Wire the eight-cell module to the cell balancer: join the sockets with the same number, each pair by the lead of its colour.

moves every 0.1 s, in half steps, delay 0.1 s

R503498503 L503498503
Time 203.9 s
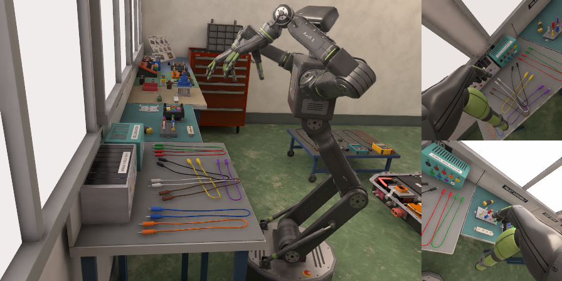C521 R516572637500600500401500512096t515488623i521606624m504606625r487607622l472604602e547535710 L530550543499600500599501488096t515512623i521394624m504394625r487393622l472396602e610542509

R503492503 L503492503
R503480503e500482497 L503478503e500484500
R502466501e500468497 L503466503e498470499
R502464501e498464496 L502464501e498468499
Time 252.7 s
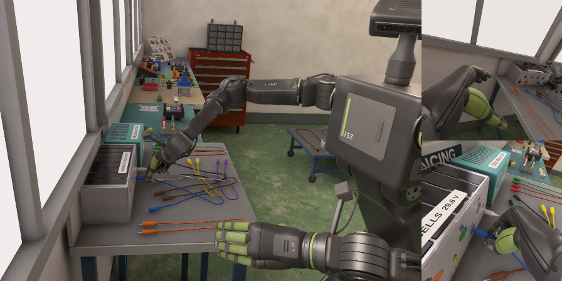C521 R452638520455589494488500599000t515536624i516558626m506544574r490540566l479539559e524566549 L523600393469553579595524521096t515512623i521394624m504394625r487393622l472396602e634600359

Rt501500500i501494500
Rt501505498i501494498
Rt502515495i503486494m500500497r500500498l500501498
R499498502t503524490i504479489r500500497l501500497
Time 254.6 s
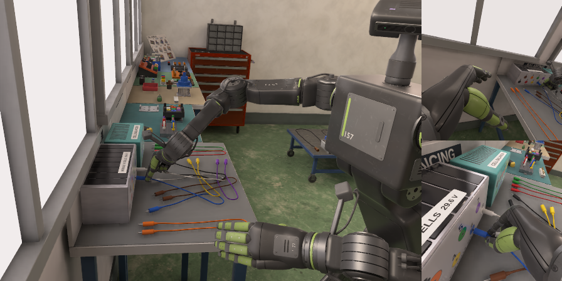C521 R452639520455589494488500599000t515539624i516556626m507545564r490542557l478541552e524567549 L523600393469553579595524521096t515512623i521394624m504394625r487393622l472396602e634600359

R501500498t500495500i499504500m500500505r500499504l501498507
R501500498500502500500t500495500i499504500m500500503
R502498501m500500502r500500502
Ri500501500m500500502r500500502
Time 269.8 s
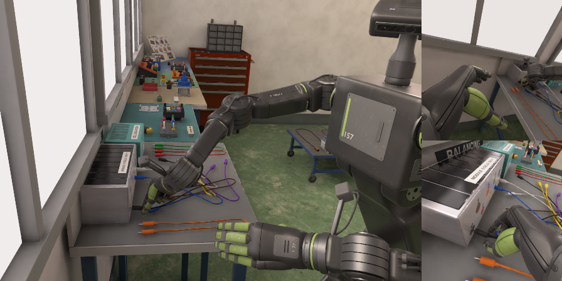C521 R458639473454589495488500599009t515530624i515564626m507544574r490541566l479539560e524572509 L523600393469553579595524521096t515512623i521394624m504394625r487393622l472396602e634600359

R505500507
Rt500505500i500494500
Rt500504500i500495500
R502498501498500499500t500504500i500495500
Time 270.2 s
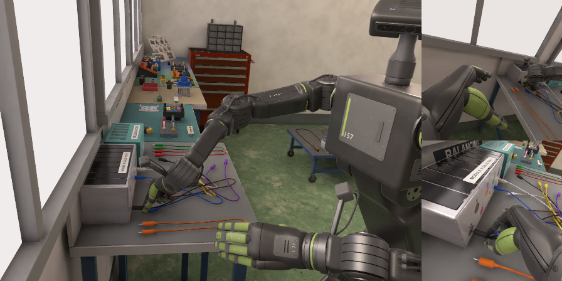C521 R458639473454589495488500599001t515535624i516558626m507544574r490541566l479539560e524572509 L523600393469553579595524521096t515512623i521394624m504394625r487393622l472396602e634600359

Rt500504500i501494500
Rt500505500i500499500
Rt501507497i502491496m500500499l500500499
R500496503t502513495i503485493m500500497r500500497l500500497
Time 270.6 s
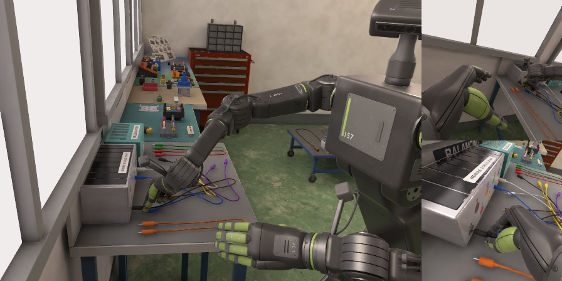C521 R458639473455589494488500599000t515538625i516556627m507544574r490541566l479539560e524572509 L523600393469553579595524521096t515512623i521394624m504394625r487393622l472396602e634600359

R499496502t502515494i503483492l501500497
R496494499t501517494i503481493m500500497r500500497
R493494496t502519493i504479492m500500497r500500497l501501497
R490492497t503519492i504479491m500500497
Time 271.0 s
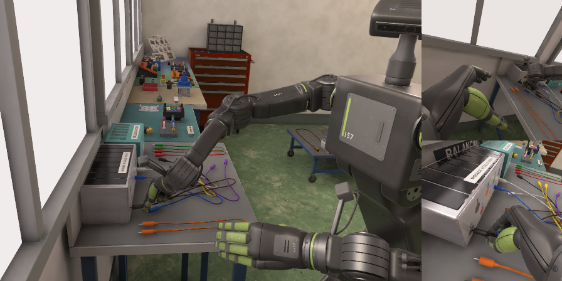C521 R458639473455589494488500599000t514542623i517552625m507544570r490541563l479539556e524572509 L523600393469553579595524521096t515512623i521394624m504394625r487393622l472396602e634600359

R489492498t504521491i505476488m500500497r500500497l500500498
R484492497t504523489i505473486m500500497r500501497l500500498
R483492496t505523489m500500497l500500498
R480490496m500500497r500501497l500501498
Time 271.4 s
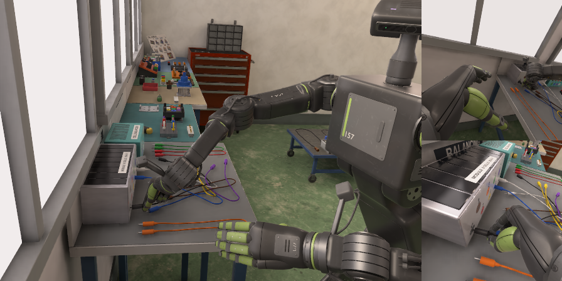C521 R458639473456590495489500599000t513545622i517552625m507544566r490541559l479540553e524573507 L523600393469553579595524521096t515512623i521394624m504394625r487393622l472396602e634600359

R477490496m500500497
hold
Rt506521490m500501499r500501499l500501499
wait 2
R490488497t506517492i505476488
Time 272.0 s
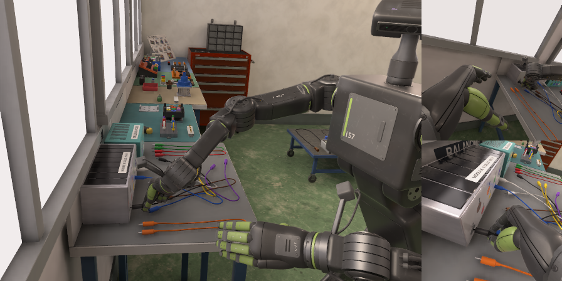C521 R458639473456590495489500599000t512546622i517552625m507545563r490542556l478541551e525573505 L523600393469553579595524521096t515512623i521394624m504394625r487393622l472396602e634601359

R500488500t504504498i502490495m500499505r500499504l500500503
R503488503t503489502i500506500m500497507r500498508l501498507
R506488505t502484502i499512500m500499506l500499505
Rt502484502i498513500
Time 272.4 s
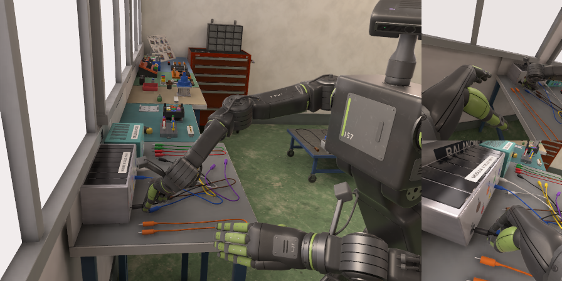C521 R458639473455589494488500599000t514544622i517553625m507543567r490541560l478541554e524572508 L522600392469553579595524521096t515512623i521394624m504394625r487393622l472396602e634601359

Rt500491501i498510500m500500502r500500502l500500502
Rt500498500i499504500m500500502r500500502
Ri500499500m499500502
Rt500501500i500498500m499500502l500500501
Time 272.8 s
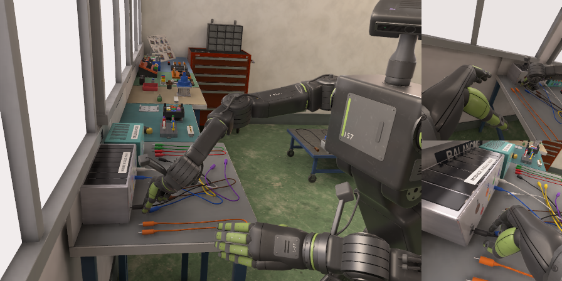C521 R458638473455589494488500599010t515529624i515566625m507543571r490540565l478540558e524571509 L523600392469553579595524521096t515512623i521394624m504394625r487393622l472396602e634600359

Rm500500502
R503500503
Ri500499500l501499501
Rm500501501
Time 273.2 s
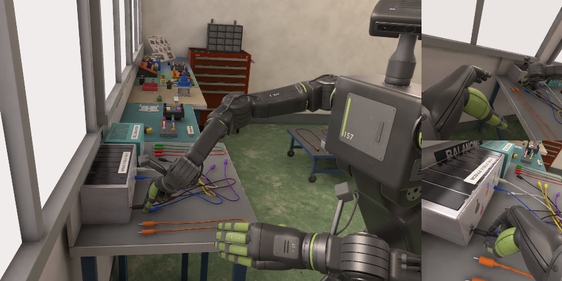C521 R458638473455589494488500599009t515530624i515565625m507543573r490540566l478540559e524572509 L523600393469553579595524521096t515512623i521394624m504394625r487393622l472396602e634600359

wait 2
R500494506t500504500i501496500
R502490507502500501500
Ri500496500
R502496504t500504500i500496500
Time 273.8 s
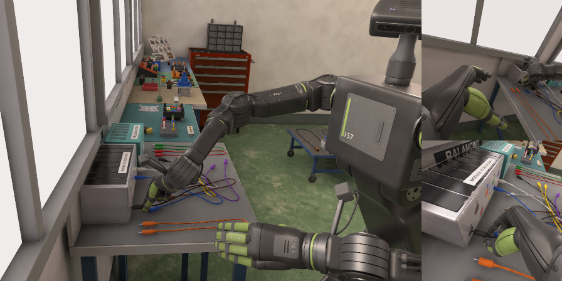C521 R458638473454589495488500599005t515533624i516561625m507544574r490540566l479539560e523571510 L523600393469553579595524521096t515512623i521394624m504394625r487393622l472396602e634600359

Ri500496500
Rt500503500i501496500
Rt500504500i501496500
Ri501496500
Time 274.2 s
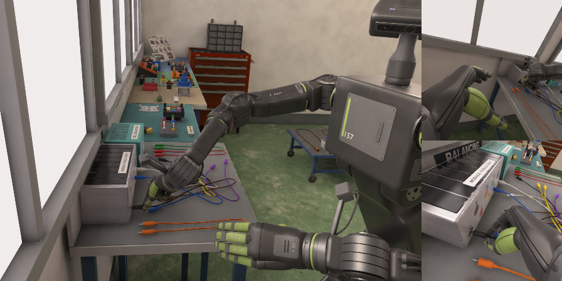C521 R458637474454589495488499599000t515536624i516557625m507544574r490540566l479539560e523571510 L523600393469553579595524521096t515512623i521394624m504394625r487393622l472396602e634600359

Rt500502500i500499500
R499500502t501509497i501490496m500500499r500500499l500500499
R497500497t502519492i503481491m500500497r500500497l500500497
R494500495t503523489i504477488
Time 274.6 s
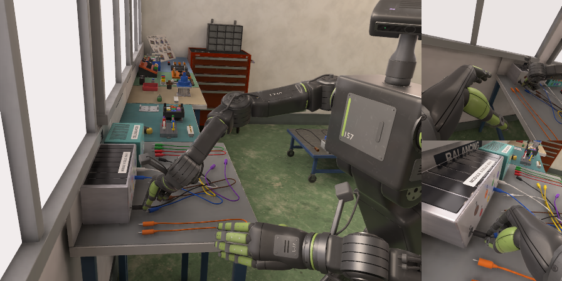C521 R458637474454589495488499599000t515538624i516555625m507544574r490540566l479539560e523571510 L523600393469553579595524521096t515512623i521394624m504394625r487393622l472396602e634600359

R491500495t502515494i503484493m500500497r500500497l501500497
R488502495t503507498i501489496m500500497r500500497l501501497
R488502495t503501500i500495498m500500497l500501498
R485502495t504500501i501496499r499501499
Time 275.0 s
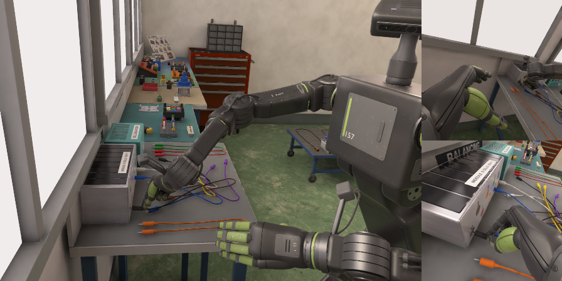C521 R458637473454589495488499599000t512545622i517552625m507544570r490540562l479539556e524572507 L523600393469553579595524521096t515512623i521394624m504394625r487393622l472396602e634600359

R484504494l500500501
R485506495t504501500m500500501r500501501
R490506497
hold
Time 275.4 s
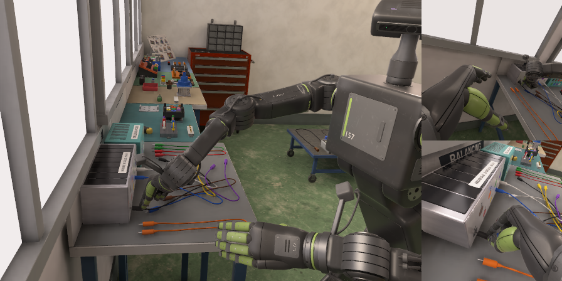C521 R456637472455589496488499599000t510544622i517554625m507544569r490541561l479540555e525572505 L523600393469553579595524521096t515512623i521394624m504394625r487393622l472396602e634601359

hold
Rt502502499
Rt501502499i500495498
R501508498t500501500i500498500
R506508500t500499500i500501500
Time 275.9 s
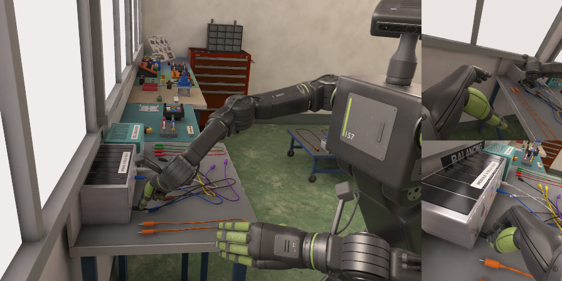C521 R455637472454589495488499599000t512542622i516555625m507544569r490541562l479540556e525572505 L523600393469553579595524521096t515512623i521394624m504394625r487393622l472396602e634601359

R512512505t500497500i500503500
R518516507t500494500i500505499
R518514507t501488501i499510500m500500502r500500502l500500502
Rt500487502i498509500
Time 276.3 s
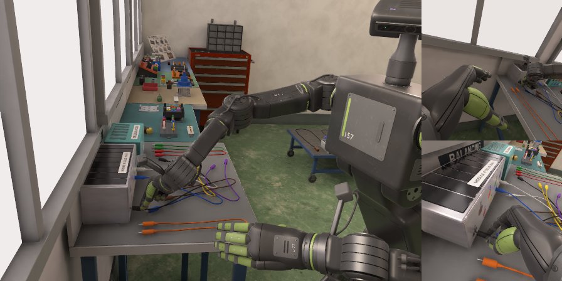C521 R457638472454588495488499599000t514538623i516559625m507544570r490541562l479540556e524572507 L523600392469553579595524521096t515512623i521394624m504394625r487393622l472396602e634601359

Ri498506500m500500502r500499503
Rt501498501i499501500m500500502r500500502l500500502
Ri500498500r500500502
Rm500500502r500500501
R502496504l500499501
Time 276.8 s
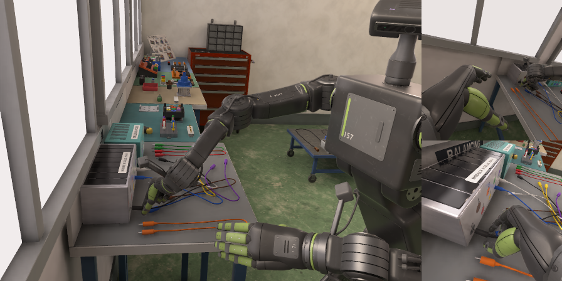C521 R458639473454589495488499599010t515529624i515565625m507544573r490541566l479540559e524572508 L523600392469553579595524521096t515512623i521394624m504394625r487393622l472396602e634600359

hold
R502496504
hold
hold
hold
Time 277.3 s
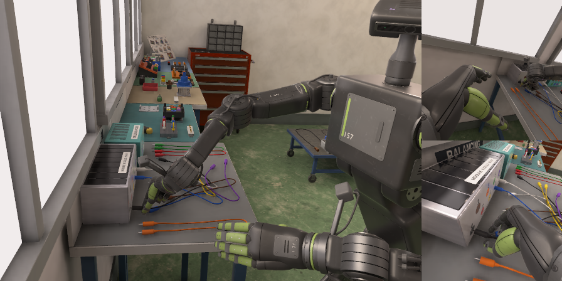C521 R458638473454589495488499599009t515530624i515564625m507544574r490541566l478539560e524572509 L523600393469553579595524521096t515512623i521394624m504394625r487393622l472396602e634600359

R502498504498500499500t500505500i500495500
R503500505
Rt500505500i500495500
Rt500505500i501495500
Rt500505500i501495500
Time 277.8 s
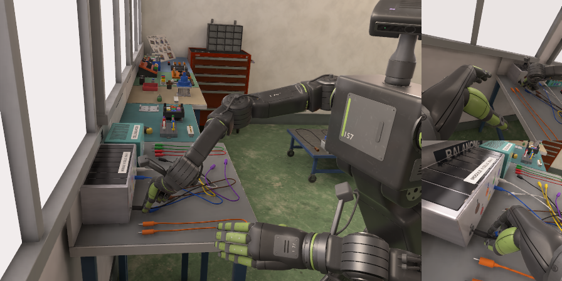C521 R458639473455589494488500599002t515534624i516559626m507544574r490541566l478539560e524572509 L523600393469553579595524521096t515512623i521394624m504394625r487393622l472396602e634600359

Rt500505500i501495500
Rt501504498i501495498
Rt502511496i502488495m500500498r500500498l501501498
Rt502518492i503481491m500500497r500500497
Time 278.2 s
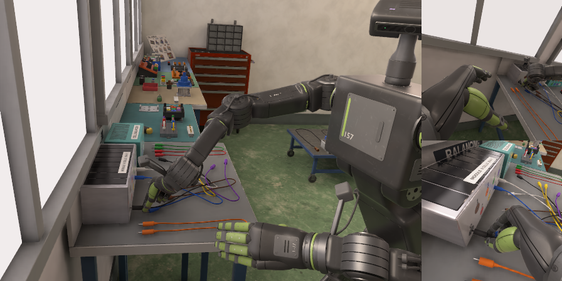C521 R458639473455589494488500599000t515537625i516557626m507544574r490541566l478539560e524572509 L523600393469553579595524521096t515512623i521394624m504394625r487393622l472396602e634600359

R499496502t502519493i503481492m500500497l501501497
R496494499t501511496i502488496m500500497r499500497
R494492498t502512496i503487495m500500497r499500497l500500498
R490494497t502515494i503483493m500500497l500500498
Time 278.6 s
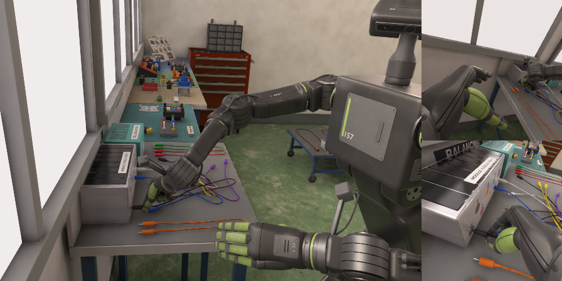C521 R458639473455589495488500599000t514539624i516555625m507544571r490541563l479540557e524572509 L523600393469553579595524521096t515512623i521394624m504394625r487393622l472396602e634600359

R487496497t503518493i504480492m500500497r500500497l500500498
R485496495t503520492i504478490m500500497l500501498
R485496495t504522490i505475488m500500497r500501497l500501498
R483496496t505525489i506472486m500500497l500501498
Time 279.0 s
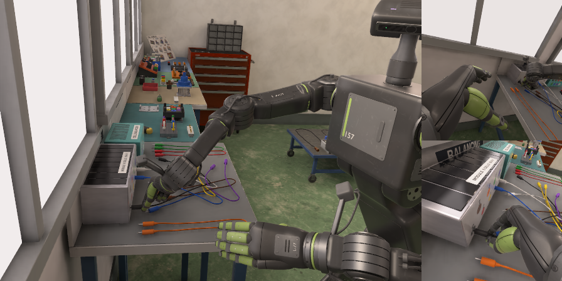C521 R457638472456589495488500599000t514541623i516556626m507544567r490540559l479540554e525572506 L523600393469553579595524521096t515512623i521394624m504394625r487393622l472396602e634601359

R484496497m500500497r500501498l500501498
R486492498t504524489m500501498r500501498l500501498
hold
hold
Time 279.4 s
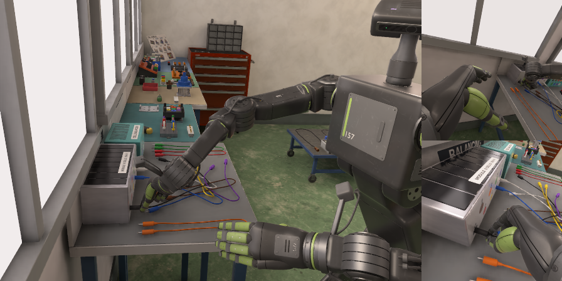C521 R456639472456590495489500599000t514541623i516556626m507545563r490542557l478542552e525573505 L523600393469553579595524521096t515512623i521394624m504394625r487393622l472396602e634601359

R496496502r500501500
R505494504t503515493i504480491m500500502r500500501l501499501
R510476503t501499499i501497498m500499504r500499506l501499503
R514458512t500487501i499509500m499498509l501498507
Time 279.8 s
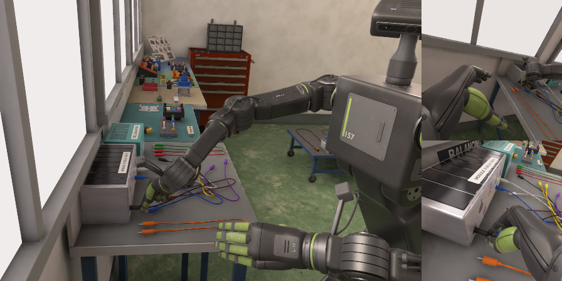C521 R457639472455589495488500599000t515541623i516556626m507545563r490542556l478542551e525572506 L523600393469553579595524521096t515512623i521394624m504394625r487393622l472396602e634601359

R516450546499498502500t500486501i499511500m499499505r500499504
R515462584r500500502l500499504
R507480609t500495500m500500502r500500502l500499502
R501496616501498498500t500499500i500501500m500500502r500500502
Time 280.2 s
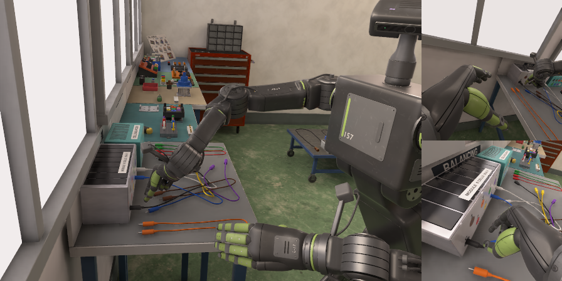C521 R459630480454589494487500599012t515528624i515566625m506544570r490541562l479540558e521566520 L523600392469553579595524521096t515512623i521394624m504394625r487393622l472396602e634600359

R499502615m500500502r500500502l500500501
R500500613498498499500m500500502r500500502
R502498615
R503498613500498500500m500500502
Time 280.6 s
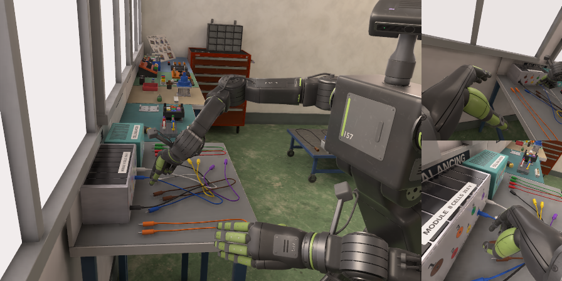C521 R459630505455589493486501599014t515527624i515567626m506544573r490541565l478539559e522563543 L522600393469553579595524521096t515512623i521394624m504394625r487393622l472396602e634600359

R502498615
R502498615
R500498613
R502498612500498500500
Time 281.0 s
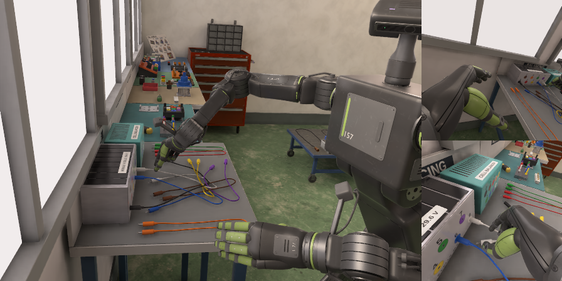C521 R459630530455589493485501599014t515527624i515567626m506543574r490541565l478539559e529561563 L523600393469553579595524521096t515512623i521394624m504394625r487393622l472396602e634600359

R503498613e543490566
R503498613
R502496612500498500500
R500498613
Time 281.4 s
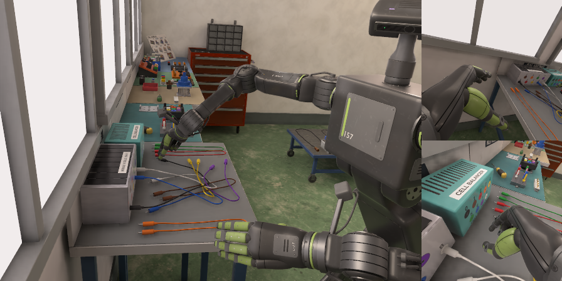C521 R459630554455589492484501599014t515527624i515567626m506543574r490541565l478539559e539559578 L523600393469553579595524521096t515512623i521394624m504394625r487393622l472396602e634600359

R500496613
R502498612502498501500
R503498610
R503498610500498500500
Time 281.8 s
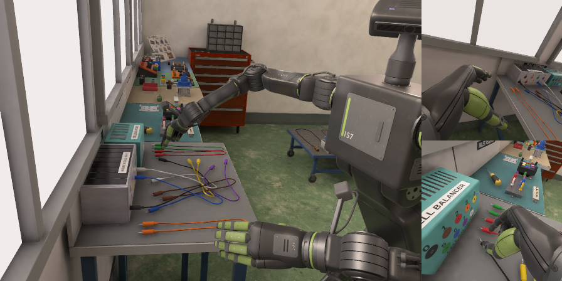C521 R459630579455589491482501598014t515527624i515567626m506543574r490541565l478539559e549560588 L523600393469553579595524521096t515512623i521394624m504394625r487393622l472396602e634600359

R503500608
R501504598
R498518561
R495528522
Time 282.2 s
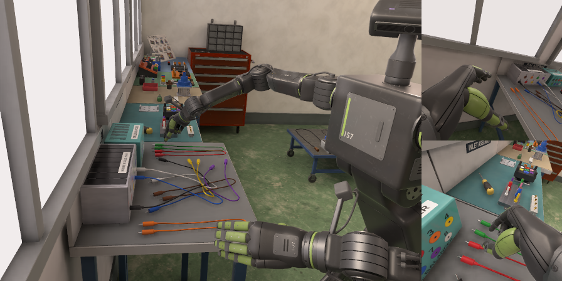C521 R459632602456589491481501598014t515527624i515567626m506543574r490541565l478539559e555560592 L523600393469553579595524521096t515512623i521394624m504394625r487393622l472396602e634600359

R496520499
R501506496
hold
hold
